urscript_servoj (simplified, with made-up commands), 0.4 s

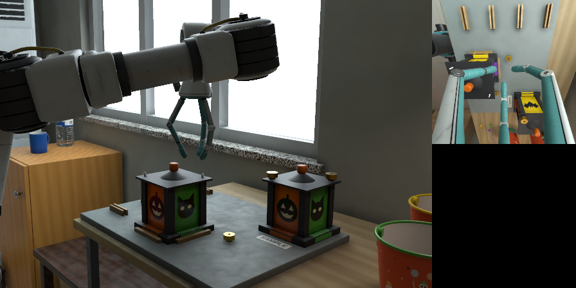R joints 109 37 -94 94 -78 94 -89, 531 -98 987, -1 0 -100, 82 -57 0, 41, tips 0 -27 199, 23 14 199, -23 14 199. Torso joints 283. Base. Camera -244 -947 1224, 70 70 -18, 71 -71 1
servoj([1.9108, 0.6503, -1.6339, 1.6421, -1.3690, 1.6481, -1.5465])
rq_move(195)
set_thumb([0.000, -0.027, 0.199])
set_index([0.023, 0.014, 0.199])
set_middle([-0.023, 0.014, 0.199])
set_torso([0.283])
set_base([0.000, 0.000, 0.0000])

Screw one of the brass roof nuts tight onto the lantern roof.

servoj([1.7466, 0.6261, -1.7070, 1.6086, -1.5107, 1.4771, -1.3896])
rq_move(194)
set_index([0.024, 0.014, 0.199])
set_middle([-0.023, 0.013, 0.199])
set_base([0.000, 0.000, 0.0002])
